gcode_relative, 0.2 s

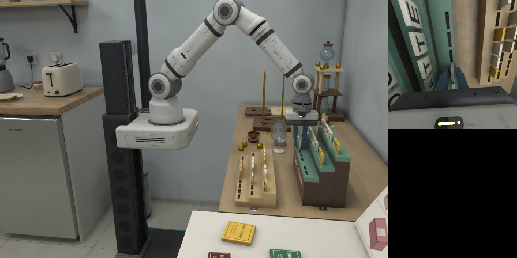R 604 -144 122, 0 0 -100, -100 0 0, 18. Base. Camera 445 -1396 577, -18 93 -31, 98 18 -3

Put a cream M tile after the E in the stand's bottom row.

G91 G1 X0.2 Y0.0 Z10.7
